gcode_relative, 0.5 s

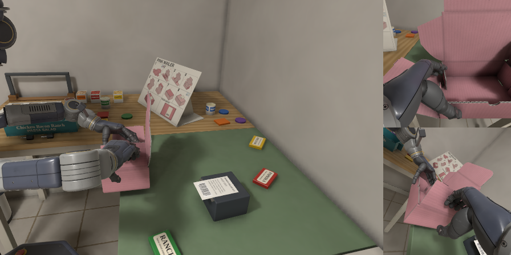R 474 -81 138, 14 41 -90, 20 88 43, 52, tips 15 13 124, 22 79 125, 4 81 125, -13 81 121, -28 83 109. L 446 141 63, 36 -63 -69, -91 -38 -13, 96, tips 15 12 122, 24 -107 124, 4 -105 125, -12 -107 122, -28 -104 103. Base. Camera 579 -648 554, 14 88 -45, 99 -14 4

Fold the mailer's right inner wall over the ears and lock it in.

T1 G91 G1 X19.7 Y41.6 Z-45.6 A0.9 B-23.8 C-0.1 S54.0
T1 M100 (index) -1.1 1.2 0.1
T2 G91 G1 X0.0 Y0.0 Z0.0 A0.0 B0.0 C0.0 S87.7
T2 M100 (index) 0.2 1.3 0.7
T2 M100 (middle) -0.3 -1.2 0.1
